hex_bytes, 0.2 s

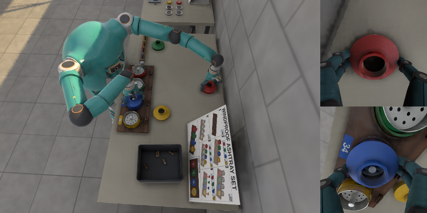R -176 936 553, 2 100 -1, 89 -2 45, 95, tips 0 -59 145, 12 54 146, -12 53 146. L 322 973 680, 4 100 -6, -89 1 -45, 95, tips 0 58 146, 12 -54 147, -12 -55 147. Base. Camera 992, -1 88 47, 100 1 0

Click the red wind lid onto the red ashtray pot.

7FE8057AE8008008005D38008008008008008008008008008008008008008008005CC800800800800800800800800800800800800
